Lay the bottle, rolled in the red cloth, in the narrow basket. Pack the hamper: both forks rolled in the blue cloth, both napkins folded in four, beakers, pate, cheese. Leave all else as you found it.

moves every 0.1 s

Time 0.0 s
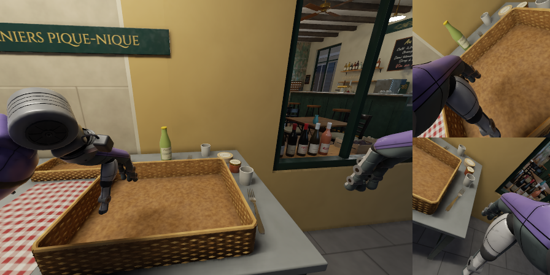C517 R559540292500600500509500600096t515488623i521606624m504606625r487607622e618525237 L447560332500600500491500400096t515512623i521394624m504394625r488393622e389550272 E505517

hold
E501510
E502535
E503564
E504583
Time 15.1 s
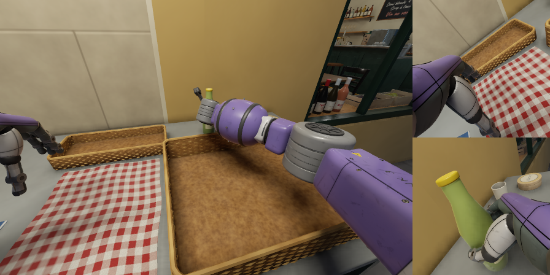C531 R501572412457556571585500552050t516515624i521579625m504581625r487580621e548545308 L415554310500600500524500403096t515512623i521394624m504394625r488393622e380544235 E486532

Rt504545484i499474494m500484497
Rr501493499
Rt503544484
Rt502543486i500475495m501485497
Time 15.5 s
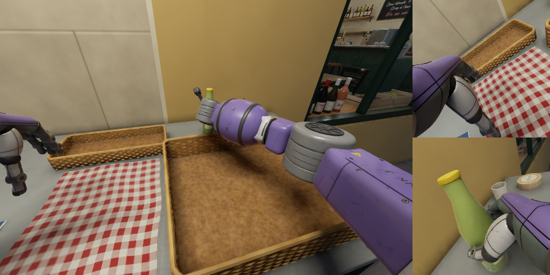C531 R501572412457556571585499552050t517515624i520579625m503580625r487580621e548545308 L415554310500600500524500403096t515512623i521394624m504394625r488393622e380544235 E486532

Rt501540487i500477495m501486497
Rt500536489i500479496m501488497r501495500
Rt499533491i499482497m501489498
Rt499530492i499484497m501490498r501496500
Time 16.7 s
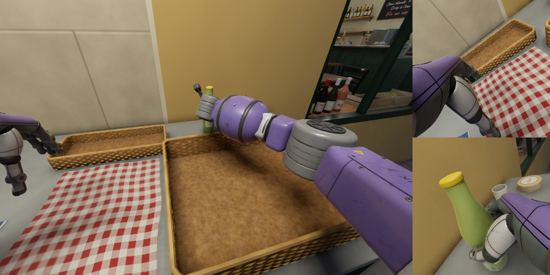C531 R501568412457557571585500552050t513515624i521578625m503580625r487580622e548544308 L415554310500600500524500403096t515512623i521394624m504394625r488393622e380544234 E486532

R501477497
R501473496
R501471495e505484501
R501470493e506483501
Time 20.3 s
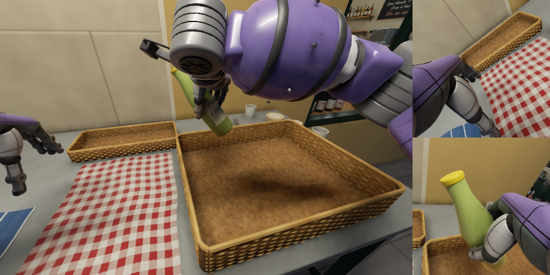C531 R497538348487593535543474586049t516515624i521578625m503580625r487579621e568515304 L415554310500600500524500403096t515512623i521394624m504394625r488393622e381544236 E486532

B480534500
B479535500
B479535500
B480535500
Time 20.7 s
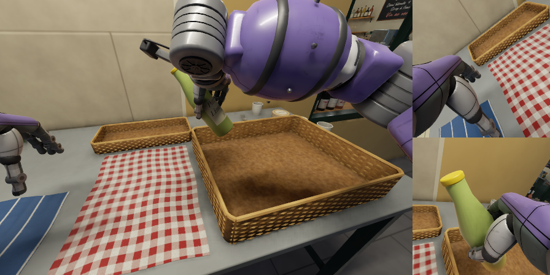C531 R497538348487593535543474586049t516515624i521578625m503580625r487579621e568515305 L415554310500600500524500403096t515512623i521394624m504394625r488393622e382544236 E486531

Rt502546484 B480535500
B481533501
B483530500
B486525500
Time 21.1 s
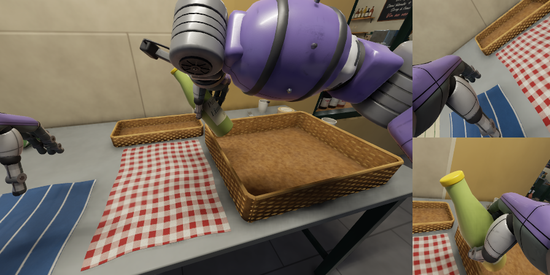C531 R497538348487593535543473586050t515515624i521578625m503580625r487579621e567515304 L415555310500600500524500403096t515512623i521394624m504394625r488393622e380544235 E486531

R501499501 B488521500
B491516500
B494511500
hold
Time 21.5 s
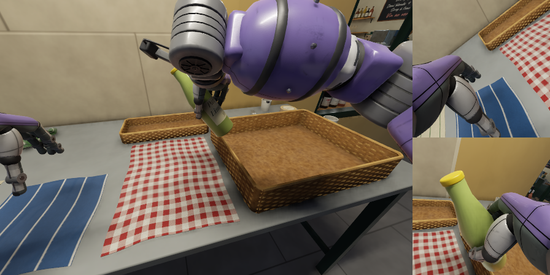C531 R497538348487593535543473586050t515515624i521578625m503580625r487579621e567515304 L415555310500600500524500403096t515512623i521394624m504394625r488393622e381544235 E486531

hold
hold
hold
hold
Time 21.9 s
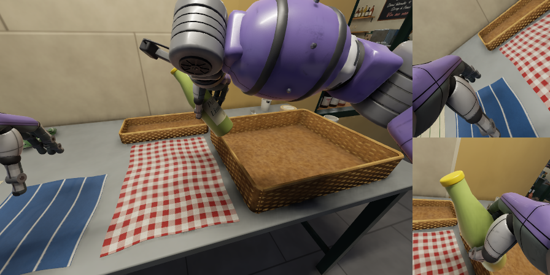C531 R497538348487593535543474586049t515515624i521578625m503580625r487579621e567515303 L415555310500600500524500403096t515512623i521394624m504394625r488393622e380544235 E486532

hold
hold
hold
R500495499t501546483e499505502 L500496499
R500488499e495511505 L500490499e503499503
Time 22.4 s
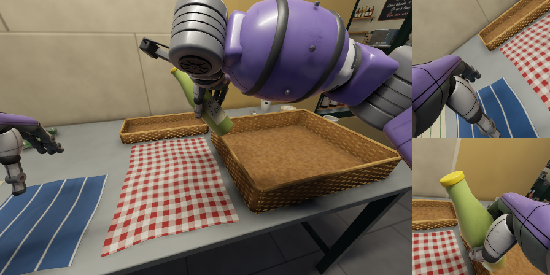C531 R497538348487593535543473586050t515515624i521578625m503580625r487580621e566516304 L415554310500600500524500403096t515512623i521394624m504394625r488393622e380544235 E486532

R500481499e492510505 L500483499e506496505
R500475499e491505503 L501477500e506490506
R500471499501500500500e490500502 L500472500501500500500e506485507
R501474499e492496500 L500476500e505486505
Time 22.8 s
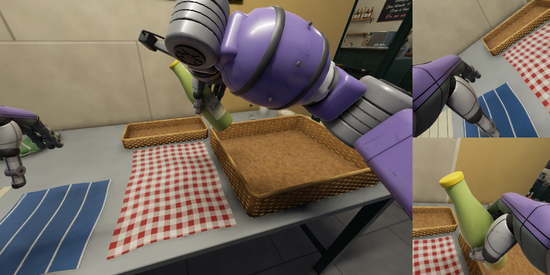C531 R497535350487593535543473586050t514515624i521578625m504580625r487580621e562527307 L414552312500600501524501403096t515512623i521394624m504394625r488393622e382548239 E486532

R500480499e496489499 L500481500e504487503
R500481500e498486498 L500483500e504487502
R500478500e498483498 L500480499e504485502
R500479499e498482498 L500480499e504484502
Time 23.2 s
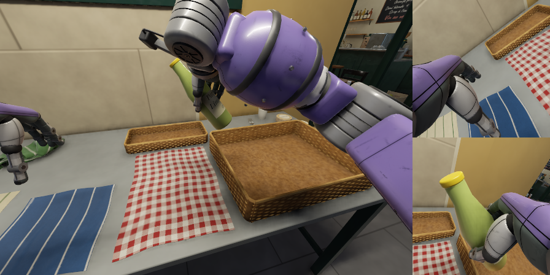C531 R496534352487593536543473586050t514515624i521578625m504580625r487580621e560530308 L414551313500600501524501403096t515512623i521394624m504394625r488393622e383550242 E486532

R500480499e498483498 L500481500e504484502
R500479499e498483498 L500481500e504484502
R500479500e497483498 L500481500e504485503
R500483500e498486498 L500484500e504488502
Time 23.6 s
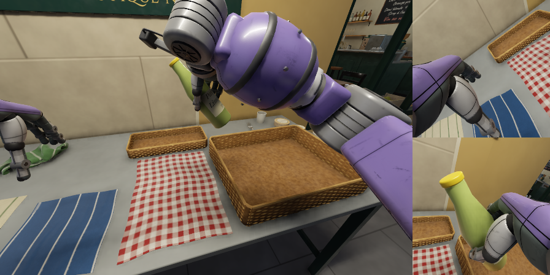C531 R496534353487593536543473586050t514515624i521578625m504580625r487580621e559531309 L413551315500600501524501403096t515512623i521394624m504394625r488393622e385552244 E486532

R500487500e499487498 L500488500499500500500e504490500
R500494500499500500500e500492498 Le504495500
R500499500 L500500500
hold
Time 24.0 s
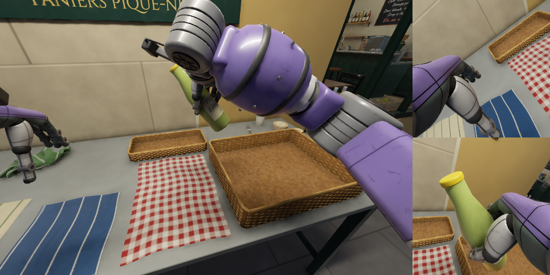C531 R495538355487593535543474587050t514515624i521578625m504580625r487580621e559533309 L413554316500600500524500403096t515512623i521394624m504394625r488393622e386554246 E486531

Rt503545484r502493499
hold
E501500
E515506
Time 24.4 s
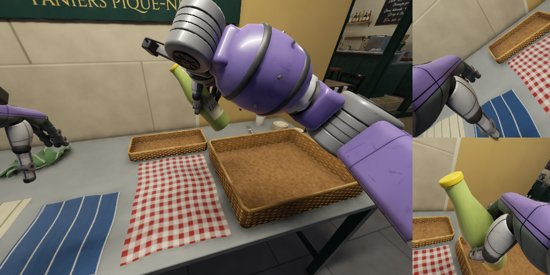C531 R496538355487593535543474586050t514515624i521578625m504580625r488580621e559532309 L413554317500600500524500403096t515512623i521394624m504394625r488393622e386554246 E486532

E542517
E574530
E595538
E594538
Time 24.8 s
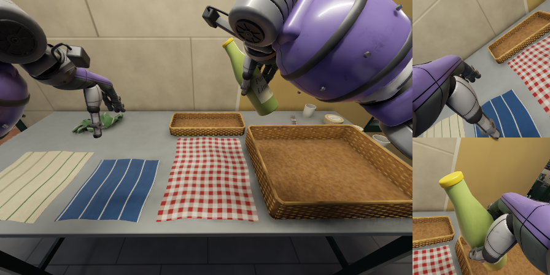C537 R527535352496593537563474573050t514515624i521578625m504580625r488580621e577530292 L438552335500600500500500400096t515512623i521394624m504394625r488393622e394552273 E500537

E572529
Rt504546484
hold
hold
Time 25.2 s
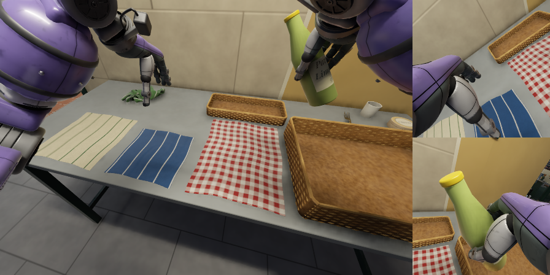C543 R557533342505593537579474556050t515515624i521578625m504580625r488580621e591528272 L466549347500600500475500403096t515512623i521394624m504394625r488393622e408549298 E514543

hold
hold
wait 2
R493512500496497496500e498495501
R486526501492494493500e498492501
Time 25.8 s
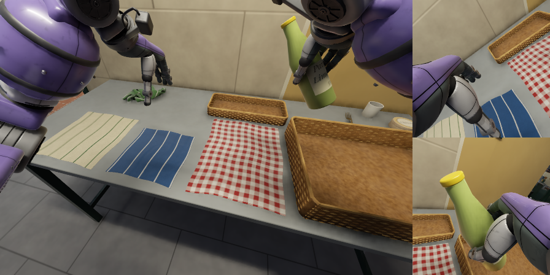C543 R555537342508594533576473559050t515515624i521578625m504580625r488580621e591527272 L466550347500600500475500403096t515512623i521394624m504394625r488393622e408549298 E514543

R483532501490493492500e495489503
R483533500490493492500e493488504
R483532500490493492500e491487505
R484531501490493492500e489487506
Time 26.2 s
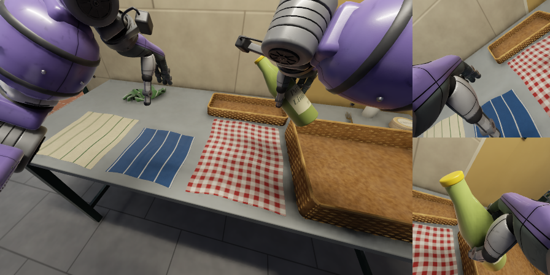C543 R548552342517597520566474570050t515515624i521578625m504580625r488580621e588523273 L466549347500600500475500403096t515512623i521394624m504394625r488393622e408549298 E514543

R484533501490493491500e486490508
R484532501491493492500e484499510
R483532500490493492500e482509512
R484532501490493492500e481511512
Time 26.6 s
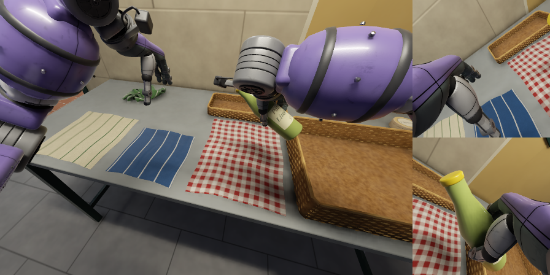C543 R542567342527596508555477580050t516515624i521578625m504580625r488580621e581522278 L466549347500600500475500403096t515512623i521394624m504394625r488393622e408549298 E514543

R484532501490493492500e481511511
R486531501490493492500e481511510
R488528501491493492500e481509509
R490527501491493492500
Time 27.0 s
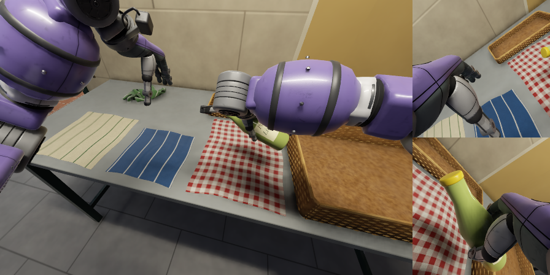C543 R536581342539592498544484588050t516515625i521578625m504580625r488579621e573527282 L466550347500600500475500403096t515512623i521394624m504394625r488393622e408549298 E514543

R492526501490493492500
R493525501490493492500
R493525501491493492500
R494525501491493492500
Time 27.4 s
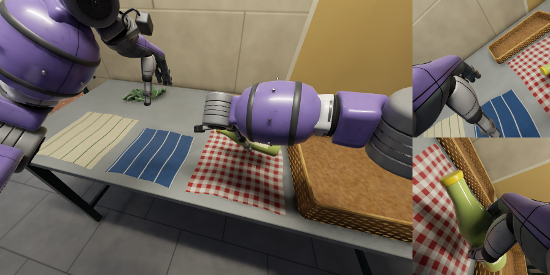C543 R534591342549587490534491594050t516515625i521578625m504580625r488579621e565533285 L466550347500600500475500403096t515512623i521394624m504394625r488393622e408549298 E514543

R494525501490493492500
R495523501491493492500
R496521501495495495500
R498521500
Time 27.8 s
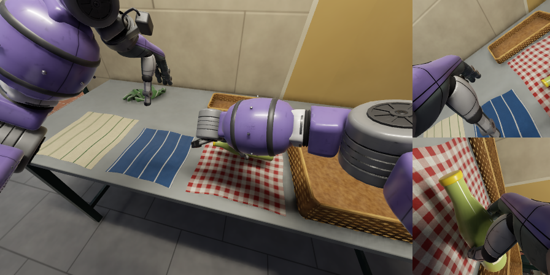C543 R533603343559579485525500597050t517515625i521578625m504580625r488579621e559538286 L466550347500600500475500403096t515512623i521394624m504394625r488393622e408549298 E514543

R499518500t501546483m501486497r500494499
R499516499
R499511500
R499509500
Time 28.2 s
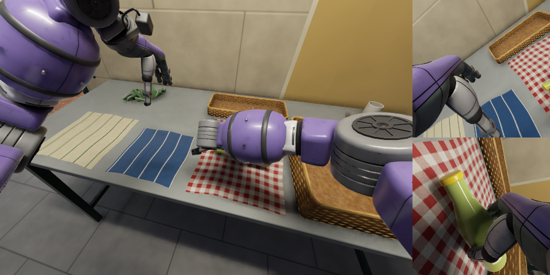C543 R533610342559580485525500597050t516515624i521579625m504580625r488579621e557543286 L466550347500600500475500403096t515512623i521394624m504394625r488393622e408549298 E514543

R500506500
R500505500
R500504500
R500503500
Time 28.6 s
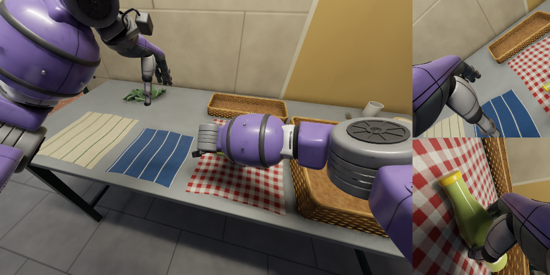C543 R533612343559580485525500597050t516515624i521579625m504580625r488579621e557545286 L466550347500600500475500403096t515512623i521394624m504394625r488393622e408549298 E514543

R500502499t500545483
hold
hold
R500501500
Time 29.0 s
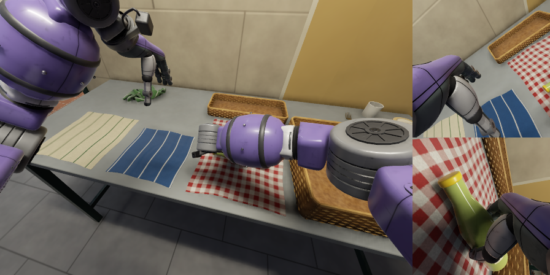C543 R533612343559579485525500597050t514515624i521578625m504581625r487580621e556545286 L466550347500600500475500403096t515512623i521394624m504394625r488393622e408549298 E514543

R500502500t501535491i499481497m501488498r500495500
R500501500t500512498i500494499m500496499r500498500
R500500500t501500500i500501500m500501500r500501500
Rt501499500i500501500m500501500
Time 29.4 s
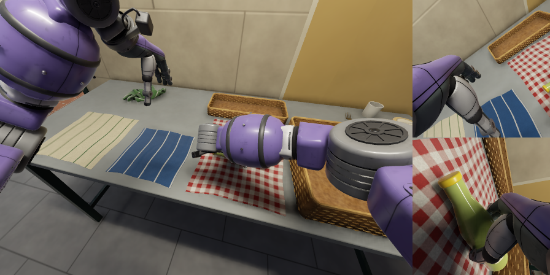C543 R532613343559580485525500597053t514513624i521580625m504582625r487582621e556546286 L466550347500600500475500403096t515512623i521394624m504394625r488393622e408549298 E514543

Rt501499500i500501500m500501500r500502500
Rt500499500i500502500m500502500r500502500
Rt500495500i500505500m500506500r500505500
Rt500489500i500511500m500510500r500510500
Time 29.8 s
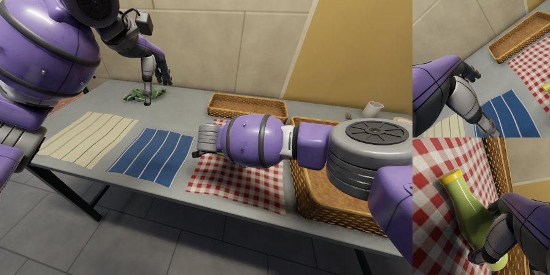C543 R533613343559580485525500597058t514511624i521583625m504585625r487584621e556546286 L466550347500600500475500403096t515512623i521394624m504394625r488393622e408549298 E514543

Rt500487500i500514500m500513500r500514500
Rt501492500i500508500m500508500r500509500
Ri500501500m500502500r500502500
Rt501500500m500498500r500498500
Rt500501500m500497500
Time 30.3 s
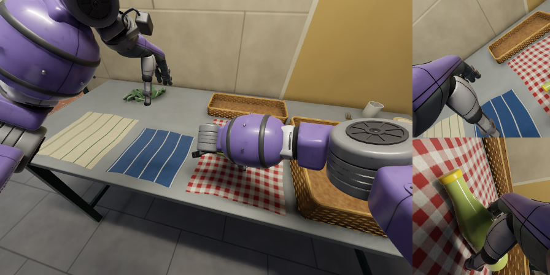C543 R533613343559580485525500597080t515499624i521593626m504595626r487595622e556546286 L466550347500600500475500403096t515512623i521394624m504394625r488393622e408549298 E514543

R500497500 Lt500498501i500502501m500503500r500503500
R500484500 Lt500492501i500508501m500508500r500508500
R500471499 Lt500489501i500511501m500512500r500512500
R501468497e509479501 L501503498t500488500i500513500m500512500r500512500
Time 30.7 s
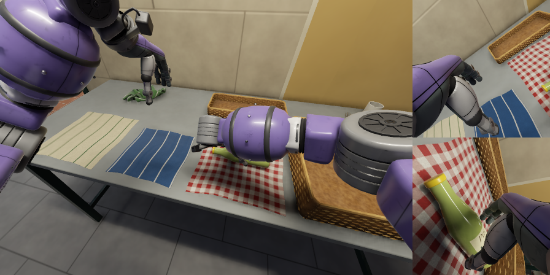C543 R533604342559580486524499597078t515500624i521593626m504593626r487594622e558542286 L466550347500600500475500403083t515502624i521405626m504404625r488404622e408549298 E514543

R503471494500500501500t500504500i500498500m500498500r500497500e511480500 L502507496t500488500i500511500m500512500r500512500e494500497
R506478488501501506500t500509500i500492500m500492500r500492500 L503514492t500487500i500511500m500512500r500512500e489498493
R508484482503501511500t500513500i500489500m500488500r500488500 L505519488t500486500i500512500m500512500r500512500e486500490
R511490478503500514500t500512500i500489500m500488500r500488500 L507526485t500488500i500511500m500512500r500512500e488506489
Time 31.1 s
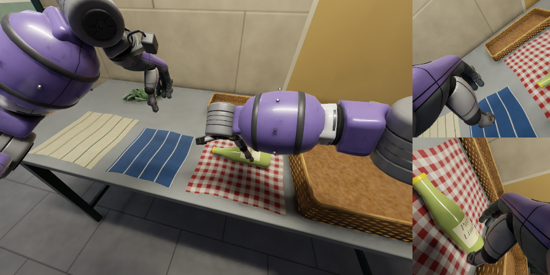C543 R535596336549586488525499597058t515510624i521584626m504584626r487584622e568535284 L468556343500600500475500403052t515486624i521420626m504419625r488419622e405549296 E514543

R512494475503500515500t500511500i500489500m500488500r500488500 L507528484t500490500i500512500m500512500r500512500
R513495474503500515500t500510500i500488500m500488500r500488500 L507530483t500491500i500511500m500512500r500511500
R512495474503500514500t500509500i500488500m500489500r500489500 L508529483t500492500i500506500m500505500r500505500
R512496475503500514500t500508500i500494500m500494500r500495500 L509530483t500498500i500504500m500504500r500504500
